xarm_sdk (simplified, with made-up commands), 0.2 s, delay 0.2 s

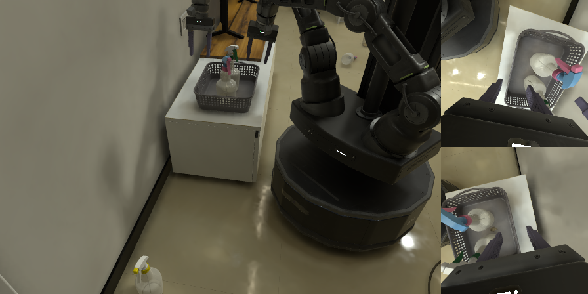R 301 -625 538, 15 10 -98, 71 -71 3, 62. L 140 -437 540, -2 -22 -98, 71 -69 14, 62. Camera 927 495 1072, -42 -65 -64, -83 55 -2
right.set_servo_cartesian([300.6, -624.5, 537.6, 178.0, -10.0, 45.3])
right.set_gripper_position(479)
left.set_servo_cartesian([139.9, -437.1, 539.9, 171.9, 9.7, 44.1])
left.set_gripper_position(476)

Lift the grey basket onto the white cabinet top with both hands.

finish()
